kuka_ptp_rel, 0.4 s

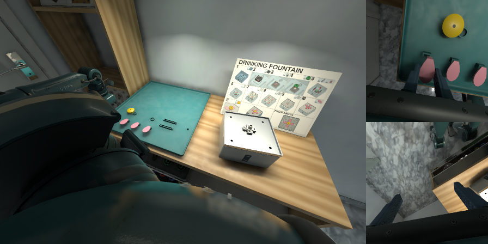R joints -4 118 34 124 -50 96 -134, 295 -294 320, 0 0 -100, 0 100 0, 110. L joints 101 120 -106 94 -96 84 -4, 179 651 58, 0 0 -100, 36 -93 0, 29. Torso joints 355. Base. Head 43 46. Camera 88 56 484, 51 48 -71, 69 -73 0

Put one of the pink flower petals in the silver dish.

R: PTP_REL {A1 0.00, A2 -0.02, A3 -0.02, A4 0.11, A5 -0.04, A6 -0.06, A7 0.07}
L: PTP_REL {A1 1.48, A2 -1.19, A3 2.95, A4 14.62, A5 -0.32, A6 5.67, A7 16.41}
L: GRIP(0.0)
